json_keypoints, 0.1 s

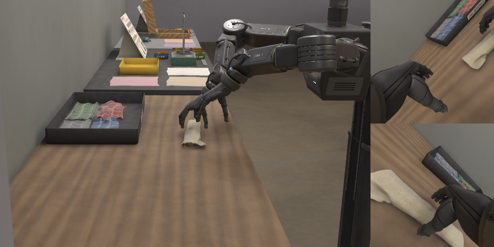R 522 -80 41, 0 0 -100, 100 -7 0, 73, tips 13 -4 104, 18 82 105, 4 83 106, -11 83 103, -23 83 88. L 479 190 143, -1 0 -100, -99 14 1, 75, tips 13 4 105, 18 -83 106, 3 -83 105, -11 -83 102, -23 -83 89. Base. Camera 617 1758 570, -3 -96 -27, -100 3 1
{"right": {"points": [521.7, -80.3, 161.0, 475.0, -77.0, 41.0, 568.1, -83.8, 40.9], "thumb": [12.5, -3.6, 104.4], "index": [18.0, 82.1, 105.3], "middle": [3.5, 82.5, 105.6], "ring": [-10.6, 83.0, 102.5], "little": [-23.5, 83.4, 88.3]}, "left": {"points": [480.2, 189.4, 262.9, 432.1, 196.3, 143.4, 526.0, 183.2, 142.5], "thumb": [12.7, 4.2, 104.7], "index": [18.0, -83.1, 105.6], "middle": [3.0, -83.3, 105.1], "ring": [-10.6, -83.0, 102.4], "little": [-23.1, -82.5, 88.6]}, "base": [0.0, 0.0, 0.000]}

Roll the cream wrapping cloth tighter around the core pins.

{"right": {"points": [521.6, -79.7, 139.3, 475.3, -76.5, 19.3, 567.8, -83.2, 19.4], "thumb": [12.5, -3.4, 104.3], "index": [18.0, 81.9, 105.3], "middle": [3.5, 81.5, 105.6], "ring": [-10.5, 82.8, 102.5], "little": [-22.9, 82.7, 88.2]}, "left": {"points": [480.3, 189.4, 263.0, 432.7, 196.3, 143.4, 526.0, 183.2, 142.6], "thumb": [12.8, 4.1, 104.8], "index": [17.9, -83.1, 105.6], "ring": [-10.5, -83.2, 102.3], "little": [-23.4, -83.0, 88.2]}, "base": [0.3, -0.1, 0.000]}
